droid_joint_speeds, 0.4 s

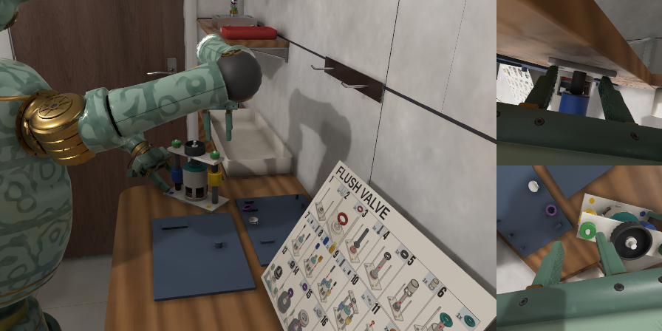R joints 123 50 -111 99 141 -113 63, 484 -296 207, -5 -9 -99, -34 94 -7, 43. L joints 67 10 -80 69 -80 49 -78, 494 -134 22, -9 -86 -51, 99 -10 0, 55. Torso joints 317. Base. Camera -426 -845 594, 82 41 -40, 46 -89 3

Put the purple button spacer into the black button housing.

[-0.35, 0.29, 0.28, 0.16, -0.45, -0.12, -1.34, 0.61, 0.00, 0.00, 0.00, 0.00, 0.00, 0.00, 0.00, 0.50, 0.000, 0.000, 0.000, 0.000]
